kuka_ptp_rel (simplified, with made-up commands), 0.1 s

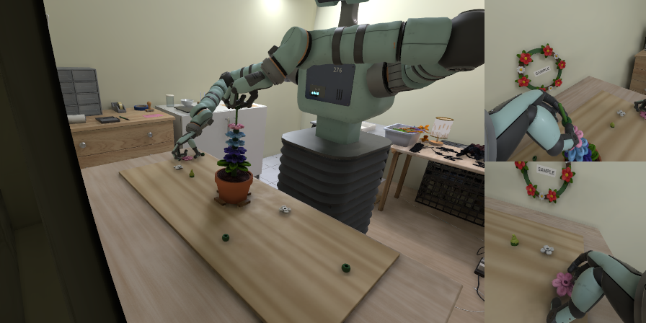R joints 30 73 -50 105 -138 29 -119, 490 -286 830, 6 50 -87, 99 -12 -1, 33, tips 13 8 92, 13 70 92, 5 37 62. L joints 95 61 -77 113 84 -55 102, 507 29 1082, -7 -49 -87, -99 14 0, 5, tips 15 -25 90, 15 -50 92, 5 -37 55. Torso joints 259. Camera 901 557 1207, -58 -72 -37, -79 61 5

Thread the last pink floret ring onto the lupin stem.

R: GRIP(33.4)
L: PTP_REL {A1 -1.04, A2 -0.37, A3 -0.18, A4 0.10, A5 -1.68, A6 0.39, A7 0.54}
L: GRIP(0.0)
